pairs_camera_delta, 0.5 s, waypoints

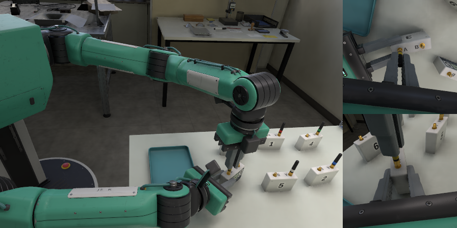R 146 174 600, 69 -5 73, 66 47 -59, 25. L 155 125 570, -7 82 58, 95 -13 29, 7. Camera 517, 7 -82 -57

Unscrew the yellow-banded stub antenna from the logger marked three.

R: position x=+0 y=+1 z=+0 rotation rx=-0.1 ry=+0.1 rz=+0.2 grip=-24 | L: position x=+0 y=+0 z=+0 rotation rx=+4.4 ry=-51.5 rz=-36.2 grip=-7
